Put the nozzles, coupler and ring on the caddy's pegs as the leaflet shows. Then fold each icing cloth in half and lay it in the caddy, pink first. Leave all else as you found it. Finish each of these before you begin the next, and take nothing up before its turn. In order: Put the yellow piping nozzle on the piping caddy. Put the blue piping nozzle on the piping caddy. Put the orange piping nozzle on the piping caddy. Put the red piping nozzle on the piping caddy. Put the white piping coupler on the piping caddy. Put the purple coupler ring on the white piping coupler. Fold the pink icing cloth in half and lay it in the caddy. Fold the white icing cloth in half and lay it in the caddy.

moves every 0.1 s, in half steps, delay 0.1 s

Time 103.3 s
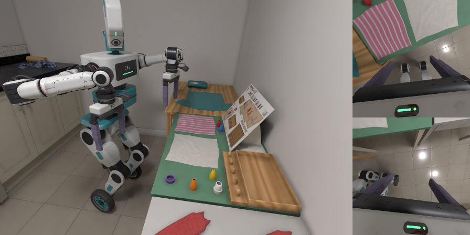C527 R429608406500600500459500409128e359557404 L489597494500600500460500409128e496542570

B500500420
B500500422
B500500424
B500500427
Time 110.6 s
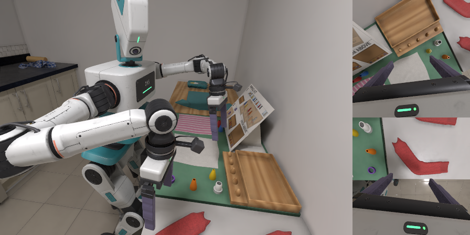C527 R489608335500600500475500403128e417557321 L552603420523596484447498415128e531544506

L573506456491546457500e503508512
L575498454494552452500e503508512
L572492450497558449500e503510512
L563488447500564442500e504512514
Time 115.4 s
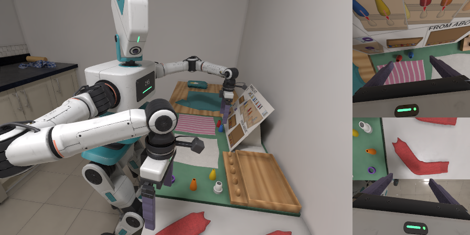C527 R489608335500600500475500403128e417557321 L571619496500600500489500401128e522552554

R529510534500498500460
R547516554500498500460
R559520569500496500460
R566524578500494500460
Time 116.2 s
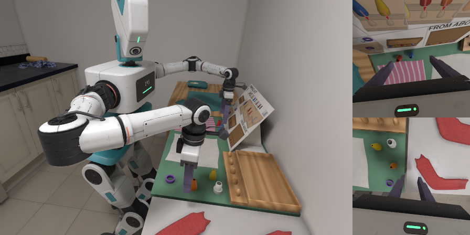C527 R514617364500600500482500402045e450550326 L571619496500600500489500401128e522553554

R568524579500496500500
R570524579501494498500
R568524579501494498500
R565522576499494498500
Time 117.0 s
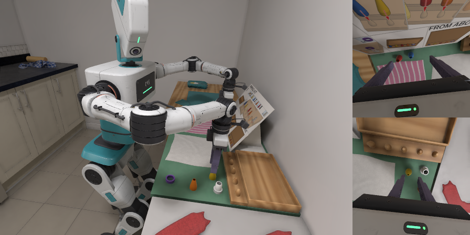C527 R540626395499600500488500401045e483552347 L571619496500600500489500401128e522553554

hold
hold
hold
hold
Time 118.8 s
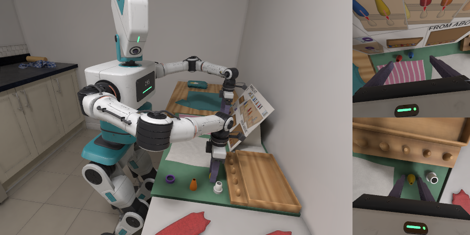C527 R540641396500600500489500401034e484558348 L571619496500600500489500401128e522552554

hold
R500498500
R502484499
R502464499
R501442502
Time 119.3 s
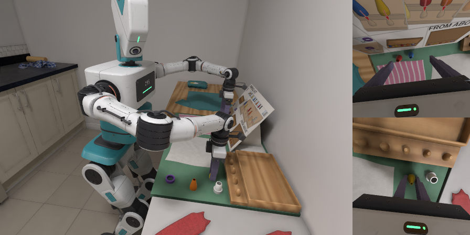C527 R541639396500600500489500401028e484558348 L571619496500600500489500401128e522552554

R503430505
R523432517
R544446534
R560472549
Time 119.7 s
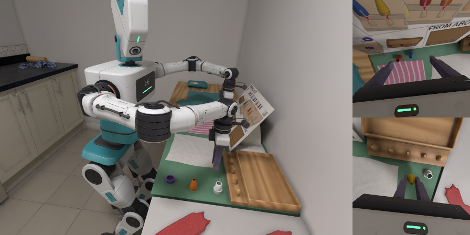C527 R543625398500600500489500401028e485552350 L570619496500600500489500401128e522552554

R570494554
R569506552499502498500
R561508546
R546506536
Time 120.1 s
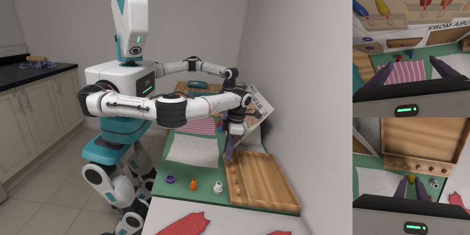C527 R557622409499600500488500401028e495552367 L571619496500600500489500401128e522552554

R531504523
R515502511
hold
hold
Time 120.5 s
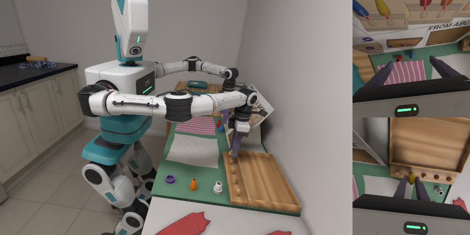C527 R564623414500600500488500401028e499553377 L571619496500600500489500401128e522552554

hold
R502522501
R503542503
R501550502
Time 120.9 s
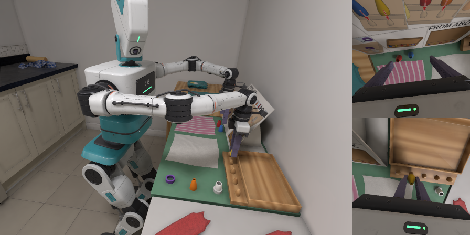C527 R564624415500600500488500401028e499554377 L571619496500600500489500401128e522552554

R500544500
R500536500
R500526500
R500514500
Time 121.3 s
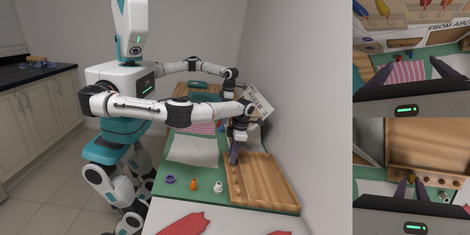C527 R565634415500600500488500401028e500559378 L571619496500600500489500401128e522552554

hold
hold
hold
R500502500500498500514
hold
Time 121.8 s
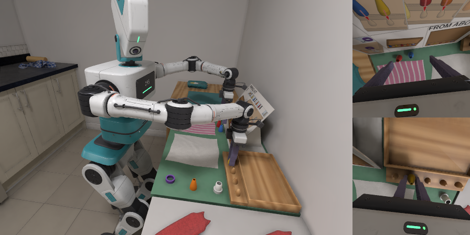C527 R564636415500600500488500401028e500560378 L571619496500600500489500401128e522552554

hold
hold
hold
hold
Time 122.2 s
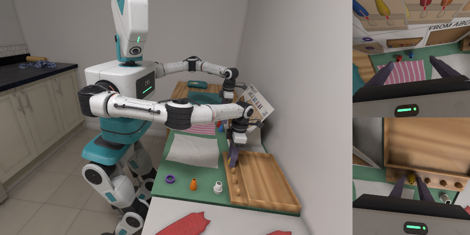C527 R564636415500600500489500401042e500560378 L571619496500600500489500401128e522552554

R500496500
R502478499
R499456498502500499518 L500500500502500499460
R487436489 L500502500502500499460
R469426477 L500504500500500500460
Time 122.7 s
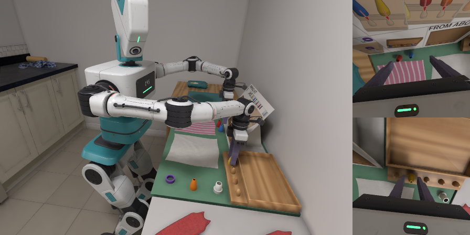C527 R565631415500600500489500401042e500558377 L571619496500600500489500401128e522552554

R444448459e466456426 L500508500
R421480444e450472403 L501510502500500500460
R413496436 L500512500500502500460
R411498434 L500512500499502498474
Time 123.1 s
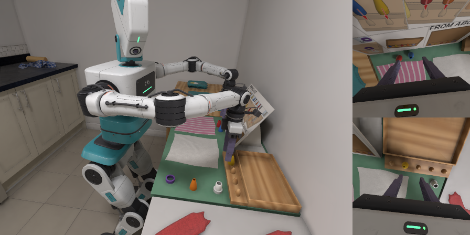C527 R553620406501600500489500401060e492549361 L571621496500600500489500401071e523553554

R411500436 L501512502
R411500436 L501512502
R414500438 L500512500
R421500442 L500512500
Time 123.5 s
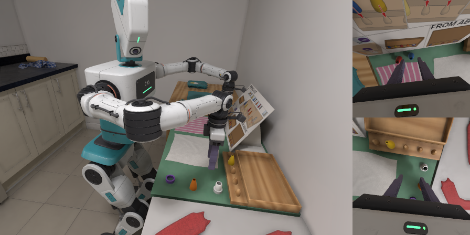C527 R533620392501600501489501401060e476549341 L571624497500600500488500401045e522554554

R439500454 L502508499
R459500469 L502504499
R481500484 L500502500
hold
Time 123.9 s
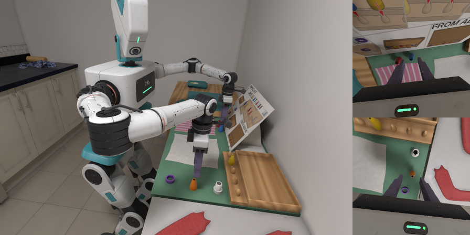C527 R519619382501600501489501401060e463550331 L571625497500600500488500401045e522555554

R500502500
hold
L500500500
hold
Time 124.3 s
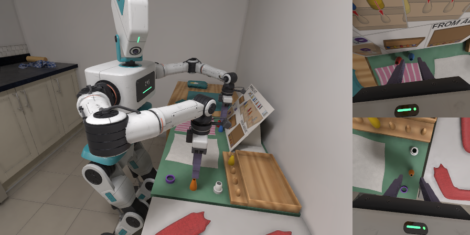C527 R519619381500600501489501401060e462550331 L571626497500600500488500401045e522555554

L500512500
L500532500
L500548500501498502500
L500556500
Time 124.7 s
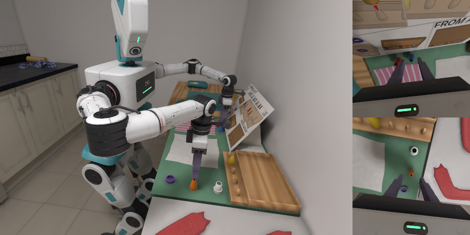C527 R519620381500600500489500401060e462550331 L571630497500600500488500401045e522556554

L500552500
L500540500
L500524500
hold
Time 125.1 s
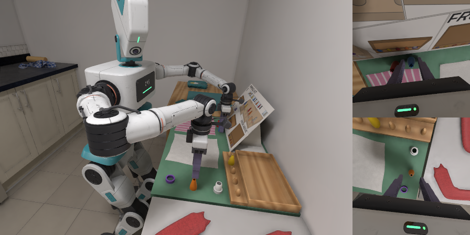C527 R519620381500600500489500401060e462550331 L571641497500600500489500401045e523561553

hold
L498500501500500500460
L501500502500500500460
L501500502500500500460
hold
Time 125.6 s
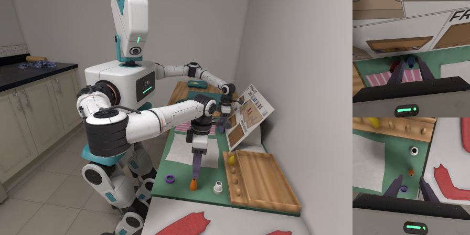C527 R519620381500600500489500401060e462550331 L571641497500600500489500401045e523561553

L499500498500500500460
L500500500
L500496500
L500482500
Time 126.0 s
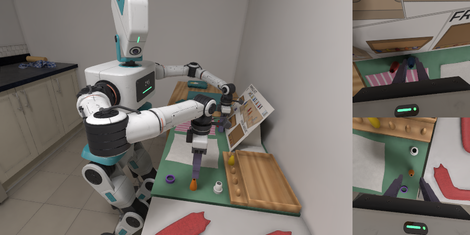C527 R519620381500600500489501401060e462550331 L571641497500600500489500401028e523561553

L500462500
L499438498
L499422490
L498430461e512466474
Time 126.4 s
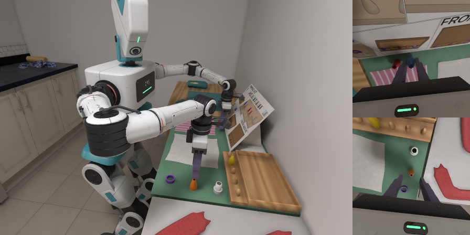C527 R519620381500600500489500401060e462550331 L571633497500600500489500401028e523558554

L497450433
R500500500 L494476415
L494496404
L495504400
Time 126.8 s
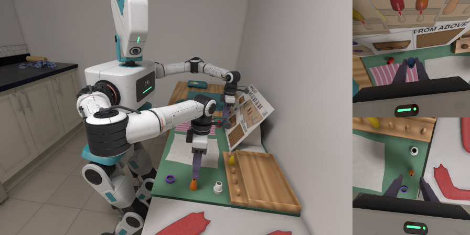C527 R519620381500600500489500401060e462550331 L570621483500600501489500401028e527553544

L495504400
L495502400
L495502402
L493504403
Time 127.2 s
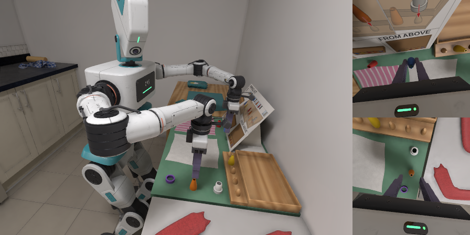C527 R519619381500600500489500401060e462550331 L569622461499600501489501401028e532553526

L493504403
L495502408
L497502416
L498502436
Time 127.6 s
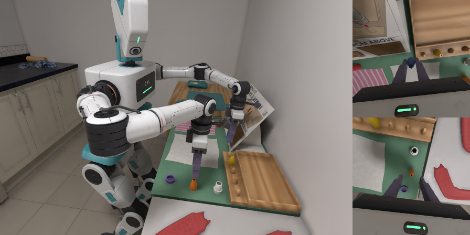C527 R519619381500600500489500401060e462550331 L567623440499600501489501401028e532554505

L498502459
L499500480
hold
hold
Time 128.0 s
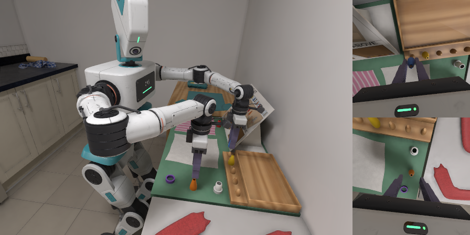C527 R519619381500600500489500401060e462550331 L566623429500600500489500401028e530555495

hold
hold
L499520498
L499540498499502498500
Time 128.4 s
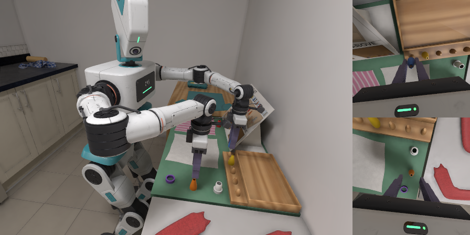C527 R519619381500600500489500401060e462550331 L567623429500600500489500401028e530555495

L499548498
L500544500500500500500
L500538500
L500528500
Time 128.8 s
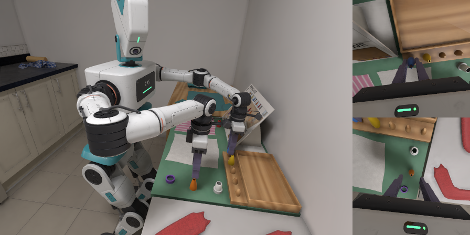C527 R519619381500600500489500401060e462550331 L566632429500600500488500401028e531560495

L500514500
hold
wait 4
L502498501
hold
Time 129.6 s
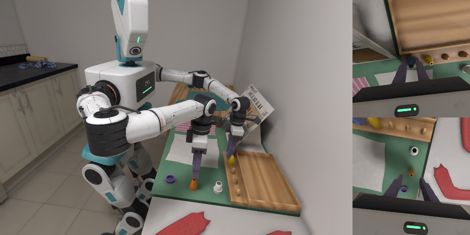C527 R519619381500600500489501401060e462550331 L566636429500600500488500401028e531562495

L501500502
hold
L501500502500500500514
hold
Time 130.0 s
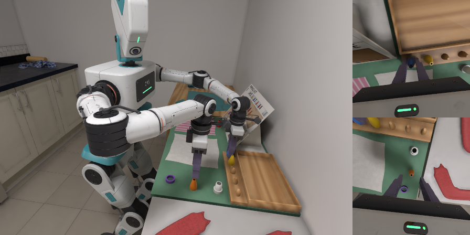C527 R519619381500600501489501401060e462550331 L567636429500600500488500401028e531562495

hold
hold
L500498500
L499482498
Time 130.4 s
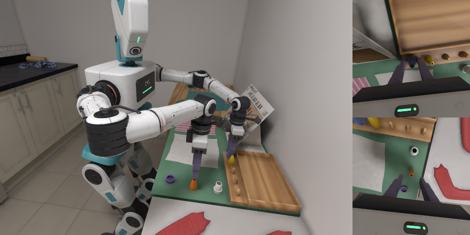C527 R519619381500600500489500401060e462550331 L567636429500600500488500401042e531562495

R500500500500500500486 L498462501500500500518
L498440509499500498500
R500502500 L502428522e503452528
R500504500 L504446555500500494500e508458564
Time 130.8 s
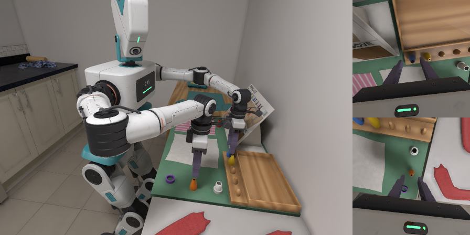C527 R519620381500600501489501401046e462550331 L567626431501600500488500401060e531557497

R500506500 L505474583499500490500
R500508500 L507490597499500488500
R500508500 L507496599499500488500
R500508500 L505498598499500488500
